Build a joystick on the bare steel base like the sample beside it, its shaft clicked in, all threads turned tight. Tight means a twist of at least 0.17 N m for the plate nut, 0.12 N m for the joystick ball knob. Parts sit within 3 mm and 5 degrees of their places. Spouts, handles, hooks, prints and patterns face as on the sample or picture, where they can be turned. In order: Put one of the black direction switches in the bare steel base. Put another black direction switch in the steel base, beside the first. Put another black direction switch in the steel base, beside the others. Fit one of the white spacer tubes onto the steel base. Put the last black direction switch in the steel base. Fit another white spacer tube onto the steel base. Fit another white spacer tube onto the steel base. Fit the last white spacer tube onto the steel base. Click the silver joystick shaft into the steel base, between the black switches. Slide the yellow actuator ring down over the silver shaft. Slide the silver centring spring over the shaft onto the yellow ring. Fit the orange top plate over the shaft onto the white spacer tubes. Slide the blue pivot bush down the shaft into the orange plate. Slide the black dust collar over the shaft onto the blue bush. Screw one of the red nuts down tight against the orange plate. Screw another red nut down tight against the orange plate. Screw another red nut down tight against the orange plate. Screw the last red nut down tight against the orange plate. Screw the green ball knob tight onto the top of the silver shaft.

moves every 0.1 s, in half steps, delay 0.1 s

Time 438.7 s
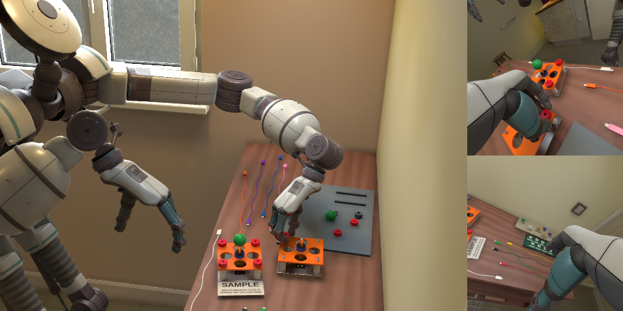C527 R461686527501600500592500461119t521486652i530630654m506630655e348690491 L541747619498600498563503577017t519460652i535422654m508423653e504683728

L496496508486404503500t502503499m500496499e468470613
L496498506488416502500t501502500i500499500m500498500
L496498501491432499500t501503501i499501500m501499501e479456562
L496502499496444499500i499501500
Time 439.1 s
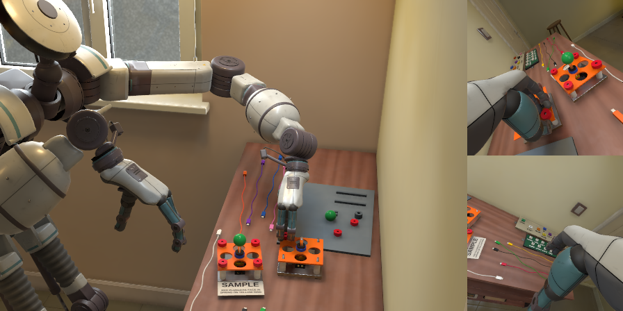C527 R461686527501600500592499461119t521486652i530630654m506630655e348690491 L540746620498600490505510599024t521463652i535418654m508419653e499678750

L496502499499450498500i499500500m501499501
L496502499500450500500t500501500e495458515
L496500499500450500500e497458510
L496500499499450498500
